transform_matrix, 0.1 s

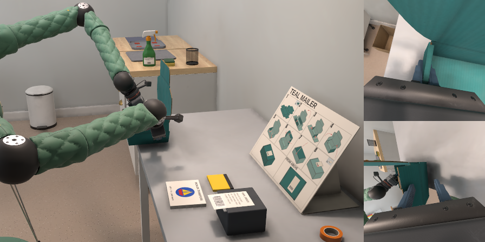R 766 -236 103, 17 76 -63, 13 -65 -75, 49. L 791 107 28, 54 -3 -84, -3 -100 1, 9. Base. Camera 534 -1684 700, 21 91 -36, 98 -22 0
right matrix: 0.977 0.128 0.169 0.766 -0.046 -0.652 0.757 -0.236 0.207 -0.747 -0.631 0.103; gripper: 0.049
left matrix: 0.844 -0.035 0.536 0.791 -0.024 -0.999 -0.027 0.107 0.536 0.010 -0.844 0.028; gripper: 0.009
base: 0.000 0.000 0.000

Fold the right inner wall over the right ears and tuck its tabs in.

right matrix: 0.977 0.129 0.170 0.767 -0.047 -0.646 0.761 -0.235 0.208 -0.752 -0.626 0.103; gripper: 0.050
left matrix: 0.828 -0.039 0.559 0.791 -0.032 -0.999 -0.022 0.107 0.559 0.000 -0.829 0.023; gripper: 0.000
